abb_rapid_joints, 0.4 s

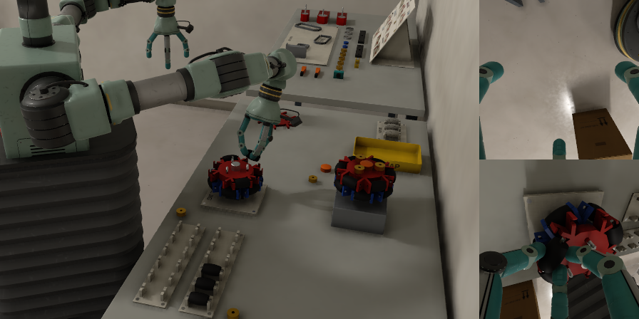R joints 98 -5 -117 51 -96 116 -18, 519 -4 938, -33 -18 -93, -80 -46 38, 22, tips 0 -26 148, 13 8 148, -13 9 148. L joints 111 82 -105 82 -128 118 -139, 397 608 999, 0 0 -100, -16 -99 0, 133, tips 0 75 147, 64 -37 147, -65 -37 146. Torso joints 364. Base. Camera 118 -1229 1651, 25 83 -50, 96 -27 2
T_ROB_R: MoveAbsJ [97.9,-5.3,-117.2,51.1,-96.3,115.9,-18.4], vmax, fine, tool0;
T_ROB_R: g_MoveTo 21.9;
T_ROB_R: Set_thumb [0.0,-25.7,147.5];
T_ROB_R: Set_index [13.0,8.5,148.4];
T_ROB_R: Set_middle [-13.1,8.6,148.5];
T_ROB_L: MoveAbsJ [111.1,82.2,-105.1,82.2,-127.9,118.1,-139.4], vmax, fine, tool0;
T_ROB_L: g_MoveTo 133.3;
T_ROB_L: Set_thumb [0.0,74.8,146.7];
T_ROB_L: Set_index [64.3,-37.3,146.6];
T_ROB_L: Set_middle [-64.9,-37.2,146.3];
Set_torso [363.7];
Set_base [0.0,0.0,0.0];

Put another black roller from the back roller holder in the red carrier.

T_ROB_R: MoveAbsJ [97.8,-5.1,-117.0,51.5,-96.4,115.5,-17.9], vmax, fine, tool0;
T_ROB_R: g_MoveTo 7.3;
T_ROB_R: Set_thumb [0.0,-12.8,142.4];
T_ROB_R: Set_index [7.1,0.7,144.6];
T_ROB_R: Set_middle [-7.2,0.7,144.8];
T_ROB_L: MoveAbsJ [111.0,82.1,-105.1,82.1,-127.8,118.1,-139.5], vmax, fine, tool0;
T_ROB_L: g_MoveTo 133.5;
T_ROB_L: Set_thumb [0.0,74.7,146.7];
T_ROB_L: Set_index [64.4,-37.5,146.5];
T_ROB_L: Set_middle [-65.0,-37.7,146.2];
Set_base [0.0,0.1,0.0];
